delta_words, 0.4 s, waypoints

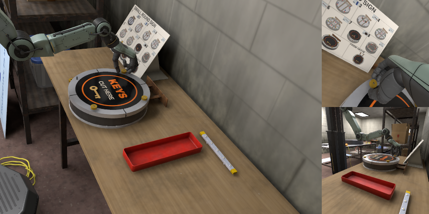R -59 807 1374, 0 100 0, 94 0 33, 33, tips 19 31 148, 31 82 150, 8 83 150, -13 48 78. Base. Camera 908, 9 59 80, 99 -16 0

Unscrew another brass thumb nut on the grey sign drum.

R right 36 near 7 open 1t500500500i500500500m500501500r500500502
